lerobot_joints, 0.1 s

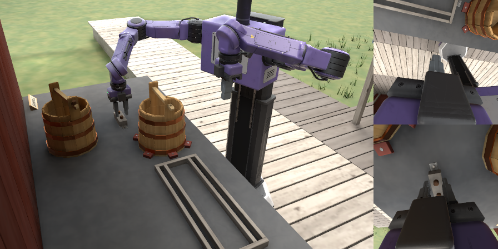R joints 94 53 73 94 -61 -91 -2, 534 -277 864, 0 0 -100, 93 -36 0, 32. L joints 114 57 88 110 -25 -129 80, 447 224 1094, 0 0 -100, -36 -93 0, 0. Torso joints 730. Base. Camera 1280 807 1595, -63 -58 -52, -68 73 1
{"right_j1.pos": 93.9, "right_j2.pos": 53.5, "right_j3.pos": 73.4, "right_j4.pos": 93.9, "right_j5.pos": -61.5, "right_j6.pos": -91.3, "right_j7.pos": -1.9, "right_grip.pos": 34, "left_j1.pos": 114.3, "left_j2.pos": 56.8, "left_j3.pos": 88.1, "left_j4.pos": 109.6, "left_j5.pos": -24.6, "left_j6.pos": -129.1, "left_j7.pos": 80.4, "left_grip.pos": 0, "t1.pos": 730.0, "forward.pos": 0.0, "left.pos": 0.0, "turn_left.pos": 0.0}

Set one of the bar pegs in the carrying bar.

{"right_j1.pos": 93.4, "right_j2.pos": 53.3, "right_j3.pos": 73.2, "right_j4.pos": 93.6, "right_j5.pos": -62.1, "right_j6.pos": -90.5, "right_j7.pos": -2.3, "right_grip.pos": 34, "left_j1.pos": 114.3, "left_j2.pos": 56.7, "left_j3.pos": 88.1, "left_j4.pos": 109.6, "left_j5.pos": -24.6, "left_j6.pos": -129.1, "left_j7.pos": 80.4, "left_grip.pos": 0, "t1.pos": 729.9, "forward.pos": 0.0, "left.pos": 0.0, "turn_left.pos": 0.0}
